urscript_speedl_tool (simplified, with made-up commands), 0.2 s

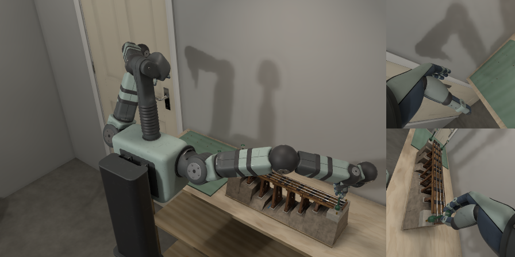R 487 994 1104, 0 100 1, -17 -1 99, 8, tips 13 28 104, 20 48 105, 6 48 105, -9 36 47. L -200 783 1746, 0 100 0, -60 0 -80, 81, tips 13 10 103, 18 -89 104, 3 -89 105, -11 -90 102. Base. Camera 2092, -3 52 85, 100 6 0

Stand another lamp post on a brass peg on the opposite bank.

right: speedl(in_tool([0.001, 0.001, 0.025, 0.00, 0.00, 0.00]), a=5)
right: rq_move(255)
right: set_thumb([0.000, 0.000, 0.000])
right: set_index([0.000, 0.000, 0.000])
right: set_middle([0.000, 0.000, 0.000])
right: set_ring([0.000, 0.000, 0.000])
left: speedl(in_tool([0.000, 0.000, 0.000, 0.00, 0.00, 0.00]), a=5)
left: rq_move(0)
left: set_thumb([0.000, 0.000, 0.000])
left: set_index([0.000, 0.000, 0.000])
left: set_middle([0.000, 0.000, 0.000])
left: set_ring([0.000, 0.000, 0.000])
set_base([0.000, 0.000, 0.00])
